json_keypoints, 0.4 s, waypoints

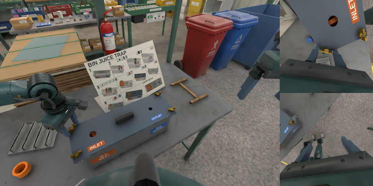R 379 -328 317, 0 -1 -100, 0 -100 1, 96. L 366 273 132, 0 0 -100, -98 18 0, 46. Base. Camera 111 3 572, 72 2 -69, 3 -100 0
{"right": {"points": [378.8, -327.7, 437.5, 379.4, -270.6, 317.1, 378.9, -386.2, 317.8]}, "left": {"points": [366.0, 272.8, 252.5, 333.7, 279.1, 132.5, 398.2, 267.3, 132.4]}, "base": [0.0, 0.0, 0.000]}

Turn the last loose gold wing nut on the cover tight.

{"right": {"points": [378.8, -327.5, 437.5, 379.4, -270.5, 317.2, 379.0, -386.0, 317.9]}, "left": {"points": [366.4, 276.0, 251.0, 344.3, 280.5, 131.1, 388.2, 272.4, 131.0]}}
